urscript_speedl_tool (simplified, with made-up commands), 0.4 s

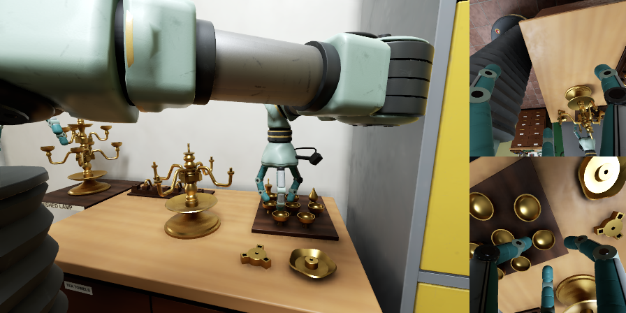R 109 213 546, 0 100 -1, -92 -1 -40, 55, tips 0 -35 146, 31 18 147, -30 17 147. L -482 46 550, 28 95 -13, -7 15 99, 142, tips 0 82 147, 71 -41 147, -71 -41 147. Base. Camera 1198, 0 18 98, 100 2 0

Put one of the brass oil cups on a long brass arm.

right: speedl(in_tool([0.000, -0.002, 0.007, -0.01, 0.01, -0.02]), a=5)
right: rq_move(156)
right: set_thumb([0.000, 0.000, 0.000])
right: set_index([0.000, 0.000, 0.000])
right: set_middle([0.000, 0.000, 0.000])
left: speedl(in_tool([0.000, 0.000, 0.000, 0.00, 0.00, 0.00]), a=5)
left: rq_move(0)
left: set_thumb([0.000, 0.000, 0.000])
left: set_index([0.000, 0.000, 0.000])
left: set_middle([0.000, 0.000, 0.000])
set_base([0.000, 0.000, 0.000])
